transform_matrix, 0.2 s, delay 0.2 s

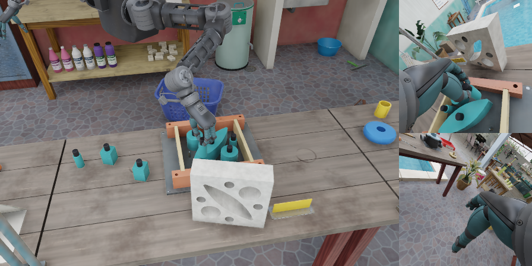R 389 -514 1063, 0 0 -100, 100 0 0, 96, tips 15 -12 123, 21 106 124, 4 106 125, -13 107 122. L 233 778 1017, -1 0 -100, 11 -99 0, 14, tips 14 -34 124, 24 -63 125, 6 -63 125, -10 -43 56. Base. Camera 762 1329 1721, -51 -55 -66, -72 70 -2
right matrix: 0.000 1.000 0.000 0.389 1.000 0.000 0.000 -0.514 0.000 0.000 -1.000 1.063; gripper: 0.096; thumb: 0.015 -0.012 0.123; index: 0.021 0.106 0.124; middle: 0.004 0.106 0.125; ring: -0.013 0.107 0.122
left matrix: 0.994 0.110 -0.005 0.233 0.110 -0.994 0.004 0.778 -0.005 -0.005 -1.000 1.017; gripper: 0.014; thumb: 0.014 -0.034 0.124; index: 0.024 -0.063 0.125; middle: 0.006 -0.063 0.125; ring: -0.010 -0.043 0.056
base: 0.000 0.000 0.000

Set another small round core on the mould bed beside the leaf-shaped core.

right matrix: 0.000 1.000 0.000 0.390 1.000 0.000 0.000 -0.514 0.000 0.000 -1.000 1.063
left matrix: 0.985 0.170 -0.003 0.202 0.170 -0.985 0.011 0.808 -0.001 -0.011 -1.000 0.976; gripper: 0.000; thumb: 0.015 -0.049 0.119; index: 0.022 -0.055 0.123; middle: 0.006 -0.055 0.122; ring: -0.010 -0.042 0.056
